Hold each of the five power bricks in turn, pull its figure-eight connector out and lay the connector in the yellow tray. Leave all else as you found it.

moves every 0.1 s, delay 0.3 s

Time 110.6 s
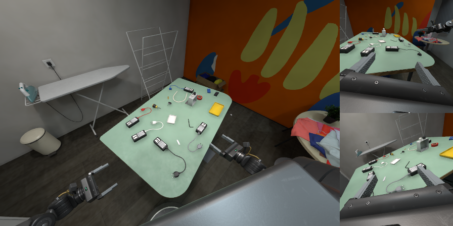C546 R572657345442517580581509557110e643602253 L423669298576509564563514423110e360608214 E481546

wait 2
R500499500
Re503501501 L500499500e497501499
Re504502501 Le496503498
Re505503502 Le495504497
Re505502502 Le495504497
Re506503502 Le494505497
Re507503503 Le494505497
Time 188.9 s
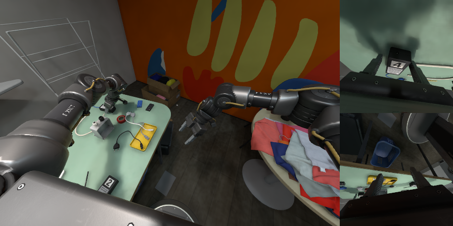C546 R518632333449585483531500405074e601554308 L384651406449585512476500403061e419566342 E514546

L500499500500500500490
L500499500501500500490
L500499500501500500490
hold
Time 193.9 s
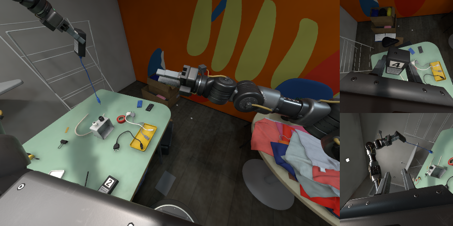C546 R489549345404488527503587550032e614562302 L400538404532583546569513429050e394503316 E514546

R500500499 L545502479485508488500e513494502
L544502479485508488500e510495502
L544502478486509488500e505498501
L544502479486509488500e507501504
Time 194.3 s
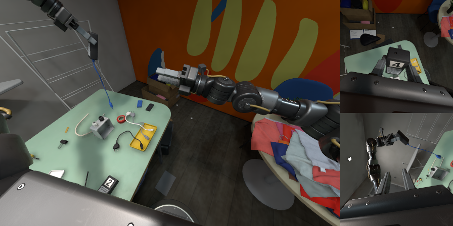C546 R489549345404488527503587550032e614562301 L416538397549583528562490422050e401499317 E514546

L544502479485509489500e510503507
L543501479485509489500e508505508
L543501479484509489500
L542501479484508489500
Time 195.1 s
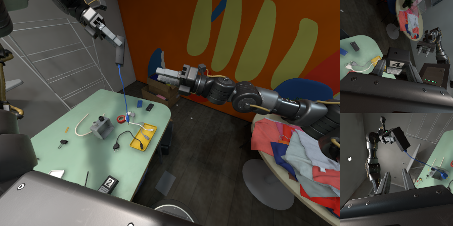C546 R489549345404488527503587550032e614562302 L453539381574564480531441426050e407503323 E514546

L537499482486509491500e507521515
L533499484487508492500
L527499486489506493500
L522500489491505494500
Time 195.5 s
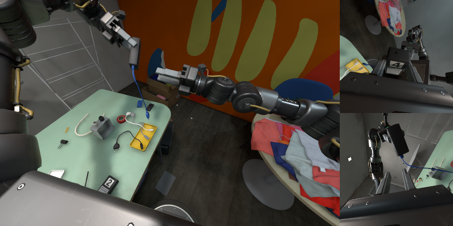C546 R489549345404488527503587550032e614562301 L472539372578544456510422439050e410510329 E514546

L515499492494504496500
L510499494496502497500
L505499497498501499500
hold
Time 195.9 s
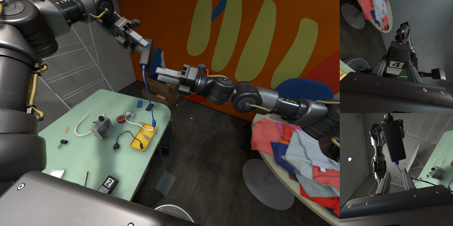C546 R489549345404488527503587550032e614562301 L482538368578532445499414449050e414516333 E514546

hold
hold
hold
hold
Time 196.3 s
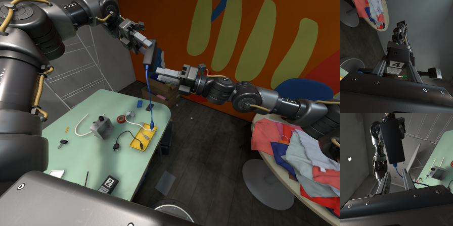C546 R489549345404488527503587550032e614562302 L483538367577530444497413450050e414517334 E514546

hold
R494498502
R488497504
R481495506499500500500
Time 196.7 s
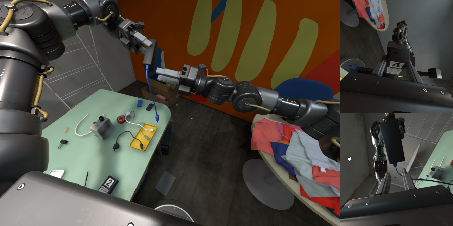C546 R489549345404488527503587550032e614562302 L483538367577530444497413450050e414517334 E514546

R478495508
R478495507499500500500
R482497506
R488497504
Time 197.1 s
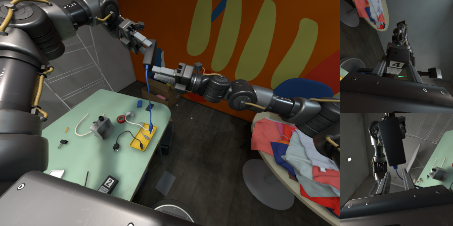C546 R483547347404488527503587549032e607561305 L483538367577530444498414450050e414517334 E514546

R493498503e491497504
R496499501e496495502
hold
hold
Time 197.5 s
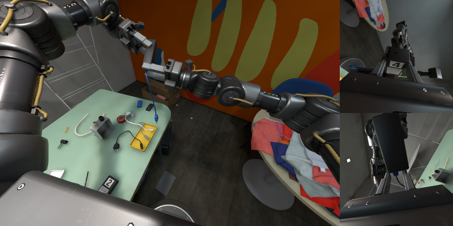C546 R476546349404488527503588548032e601560308 L483538367577530444497414450050e414517334 E514546

R501499500500501500475
hold
hold
hold
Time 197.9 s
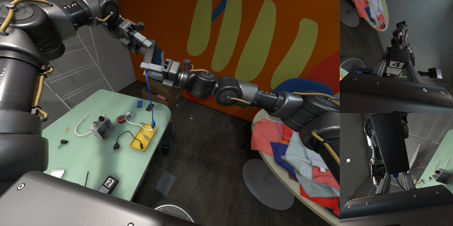C546 R476546349404488527503588548032e601559308 L483539367577530444498413450050e414517334 E514546

hold
hold
hold
hold
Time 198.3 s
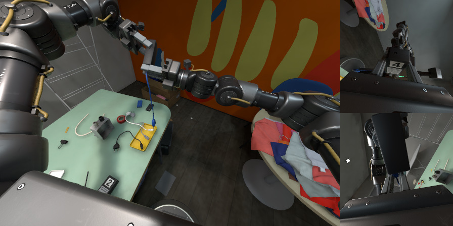C546 R476546349404488527503587548015e601559308 L483539367577530444497413450050e414517334 E514546

hold
R500502498
R500504497
R499506494
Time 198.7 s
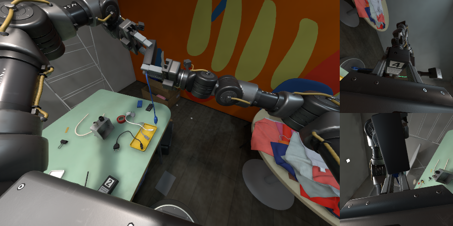C546 R476546349404488527503587548015e601559308 L483539367577530444497413450050e414517334 E514546

R499508491
R498510486 L500497501499499499500
R496512482
R495513481 L498496502
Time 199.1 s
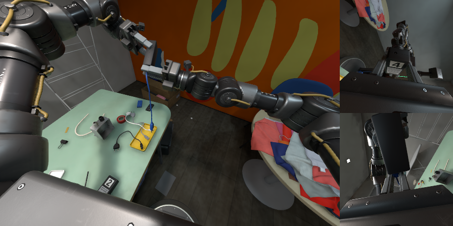C546 R476547348405487529503587549015e601561308 L483539366577531444498414450050e414517334 E514546

R498508488
R499503494500499500500
hold
hold
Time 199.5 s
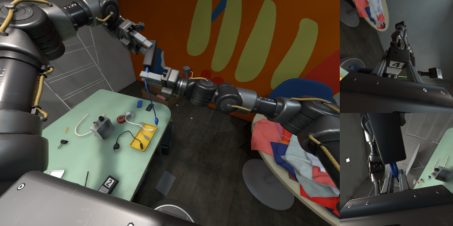C546 R475552343405488528503588548015e602564307 L483539367578530444498413450050e414517334 E514546

hold
R500499499
hold
L499500500501500500500
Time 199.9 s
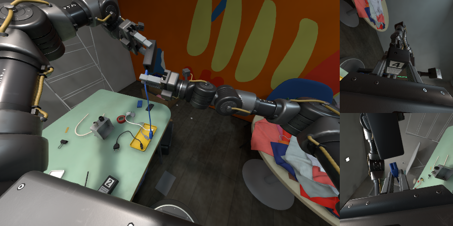C546 R475552342404488527503588548015e602564307 L483539367578530444497413450050e414517334 E514546

R501500499498500501500 L494505502504500501500
R500500499495500501500 L488510505508500503500
R500500499493499502500 L481516509513499506500
R499500499491499503500 L475521511517499508500
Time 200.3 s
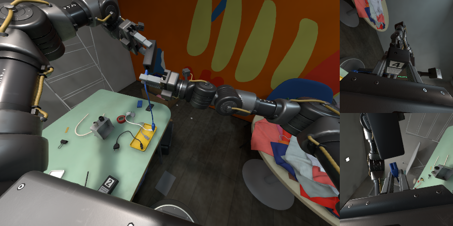C546 R475552342404488527503588548015e602564307 L483539367578530445498414449050e413517334 E514546

R500501500490499503500 L472524512518499508500e489487489
R500500499490499503500 L472523512518499508500e490488490
R501500500490498503500 L472523513518500509500
R501500499490498503500 L472523512517501510500
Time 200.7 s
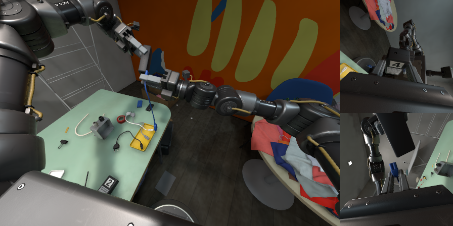C546 R475552342405488527499593538015e602566307 L474547371574547453505426433050e409512330 E514546

R500500499490499503500 L472523512517501510500
R500500499491499503500 L472522512517501510500
R500501499493499502500 L471522513517502511500
R500501500495499501500 L470521514517502511500e493496494
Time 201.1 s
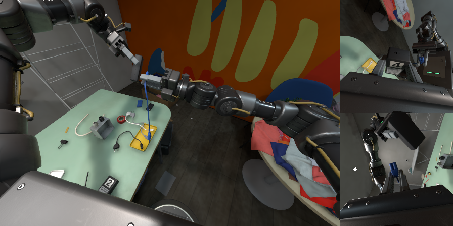C546 R475552342404488527494597524015e602567307 L462557376567567468514446417050e405508326 E514546

R500500500497500501500 L471521514517502512500e491501496
L471522513516503512500e489505497
R500500499 L471522512515504512500e488507497
R500500499500500500500 L470521512515503513500e485509497
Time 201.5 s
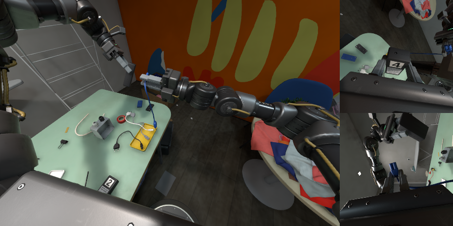C546 R475552342404488527492599514015e602568307 L450566382555582485518471406050e401506323 E514546

L471520513515503513500e484511498
L471520513515504513500e483513498
L471519513514504514500e484513497
L470520513514504515500e484513497
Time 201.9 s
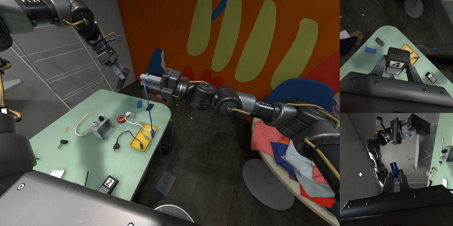C546 R475552342405488527491599514015e602568307 L436577388536593505515499401050e395510322 E514546

L470519513513503515500e485513497
L470518512512503514500e487512497
L470519513512504515500e488514498
L471519513512504516500e488515498
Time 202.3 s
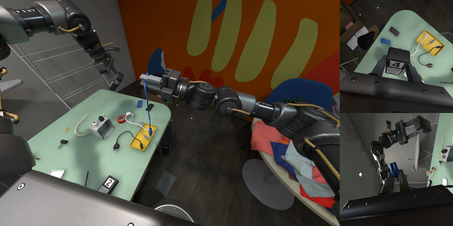C546 R475553342405488527491599514015e602569307 L423586394517596522508521403050e388516321 E514546

L471518512512504516500e489514499
L471519512511503516500e491516500
L472522511507503516500e496519505
L474527509503502516500e502521510
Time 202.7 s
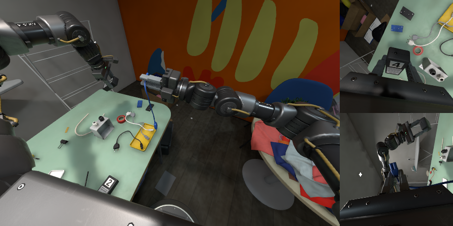C546 R475552342405488527491599514015e602568307 L412593398499593536497536407050e383522320 E514546

L475534508498501516500
R501500500 L478540507494501516500
L480543505490501515500
L481546503487500514500
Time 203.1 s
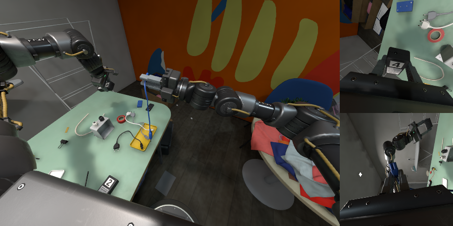C546 R475553342405488527491599514015e602569307 L399606403477588542483539410050e384530324 E514546

L481547502485499513500
L482548502485499513500
L484548502487499511500
L488545502490500509500
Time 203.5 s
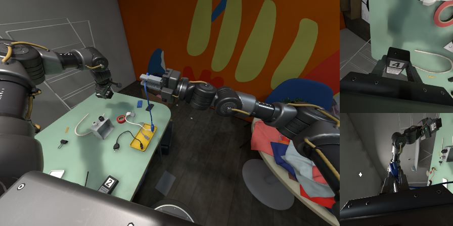C546 R475552342405488527491599514015e602568307 L391622405462588529477522405050e398539335 E514546

L493541501494500505500
L498533500498500502500
L500523499
L501513499500500501500
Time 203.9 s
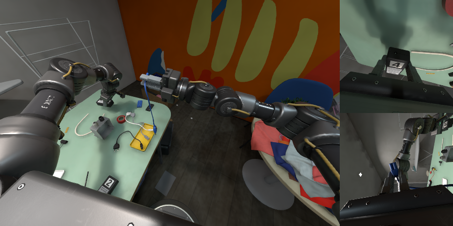C546 R475553342405488527491599514015e602568306 L384642406450585513476501403050e415558342 E514546

L501506499
L501502500500500500524
hold
L500500500
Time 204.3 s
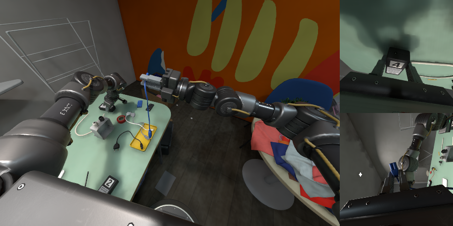C546 R475552342405488527491599514015e602568307 L384651406448585512476499403050e419565342 E514546

hold
hold
hold
L500498499
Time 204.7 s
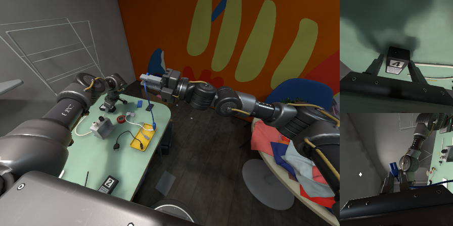C546 R475552342405488527491599514015e602568307 L384651406449585512476500403074e419565343 E514546

L501492499
L502483499
L504469499
L505458498
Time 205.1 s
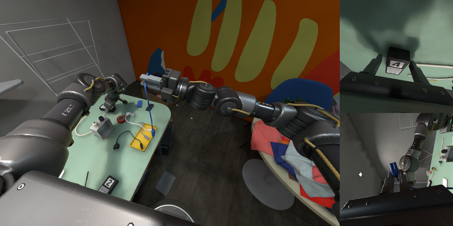C546 R475553342405488527491599514015e602568307 L384650405449585512476499403074e418564342 E514546

L505460498
L504469499
L502483500
hold
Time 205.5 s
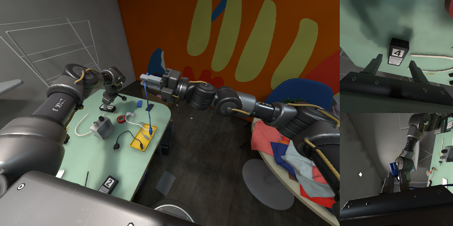C546 R475552342405488527491599514015e602569307 L386636405449585513476500403074e414551342 E514546

hold
hold
hold
hold
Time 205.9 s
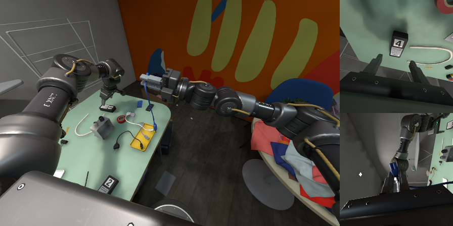C546 R475553342405488527491599514015e602568307 L387631405449585512476500403074e414549342 E514546

B500500503
B500500512
B500500526
L498500498 B500500541
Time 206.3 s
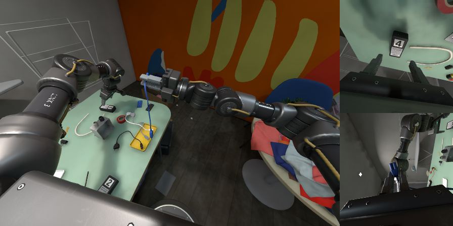C546 R475552342405488527491599514015e602568307 L387631405449585512476500403074e414549342 E514546

R496500499 L496501498 B500500553
R496500499 B500500563
L498500499 B500500570
B500500573
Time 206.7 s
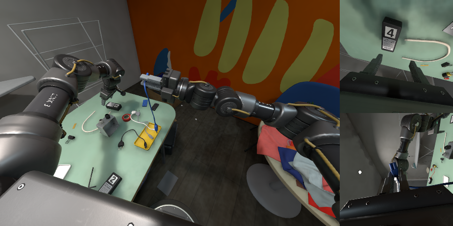C546 R475552342405488527491599514015e601568307 L386631405449585512476499403074e413548341 E514546

R500499499 B500500574
B500500571
B500500565
B500500556
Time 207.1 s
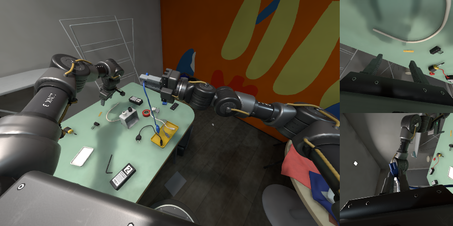C546 R474553342405488527491599514015e601569307 L386631405449585512476499403074e413548341 E514546

L502499500 B500500547
B500500532
R503500500 L503499500 B500500519
L503499501
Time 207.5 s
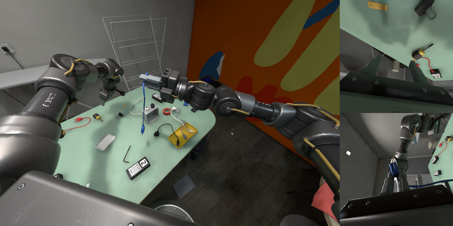C546 R474552342405488527491599514015e600568308 L386632405449585512476500403074e412548340 E514546

R504500500 L503499501
hold
hold
hold
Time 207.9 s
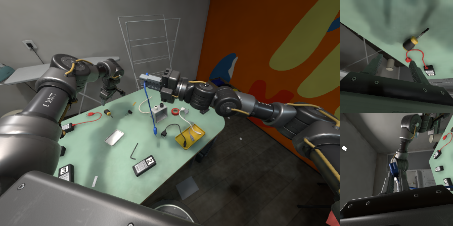C546 R475553342405488527491599514015e602569307 L387632405449585512476500403074e414549342 E514546

hold
R496503498499500496500 L504498493502502497500
R492507496497500492500 L508495486505504494500
R485512493495500487500 L512491476509507491500e440479475
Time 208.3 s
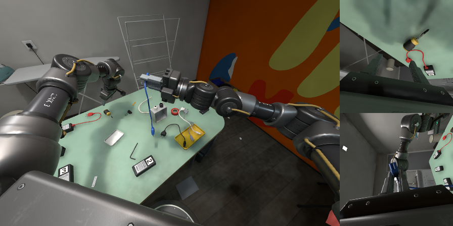C546 R475553342405488527491599514015e602569307 L387631405449585512476500403074e414549342 E514546

R480515491494501483500 L515488470511508489500e432484465
R479516490494501480500 L517487469512509487500e436491462
R481517491494501480500 L517488471511508488500
R483518493493502480500 L513491478508506491500
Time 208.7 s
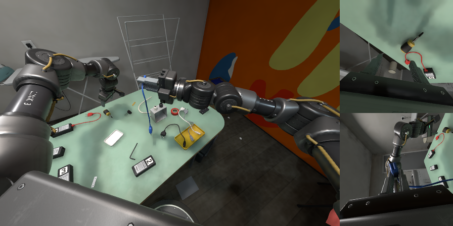C546 R470556340404502528505600509015e598559309 L391629398458588523469511405074e392541332 E514546

R484518493493502481500 L509494487505504494500
R487518493493501481500 L504498494
R490520493492502481500
R495523494491503482500
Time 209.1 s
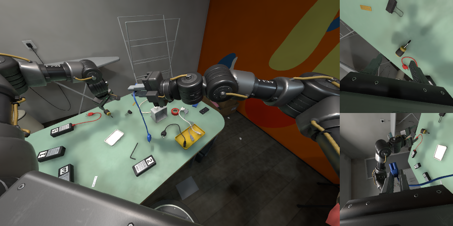C546 R462563337409531528532595499015e587541312 L397625388474588540463529412074e376540320 E514546

R501526496491503483500
R508528498491504484500e478481497
R514531499490505484500
R521535501489506485500
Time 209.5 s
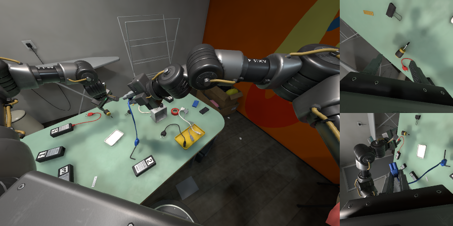C546 R459574334423559525558580486015e575530311 L398624387475588541463530412074e375540319 E514546

R526539503489507485500
R532541504489508486500
R537544505489510486500
R539544506489510487500
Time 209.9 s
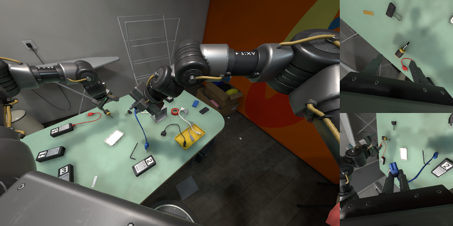C546 R467588334440578520572563470015e569527311 L398624387475588541462530412074e375540319 E514546

R540545506489511487500e499510503
R540544506490511486500
R540545505491511485500
R540544506492511485500 L500500500
